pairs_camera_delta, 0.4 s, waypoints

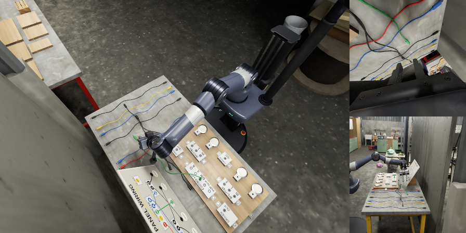R -160 106 932, -48 -10 87, -85 28 -44, 31. Base. Camera 1008, 3 -50 -87

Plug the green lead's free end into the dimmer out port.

position x=-65 y=+13 z=+104 rotation rx=+18.1 ry=-4.9 rz=-13.6 | base forward=+0 left=+0 turn_left=+0.0
